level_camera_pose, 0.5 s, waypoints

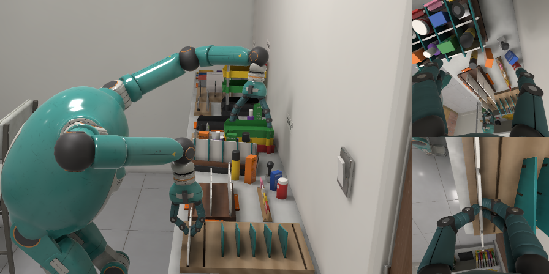R -31 710 1253, 9 100 0, 100 -9 0, 0, tips 0 -8 145, 12 7 146, -12 7 146. L 176 555 1783, -8 98 -15, 86 -1 -52, 126, tips 0 75 145, 12 -74 147, -12 -74 147. Base. Camera 754, 1 33 94, 100 -2 0
R492677563509600500600491500000t500500500i500500500m500500500 L544639696492598485586499448126t500500500i500500500m500500500 B500500500

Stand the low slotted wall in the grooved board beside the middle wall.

R493671613509600500600491500000t500522488i500483492m500483492
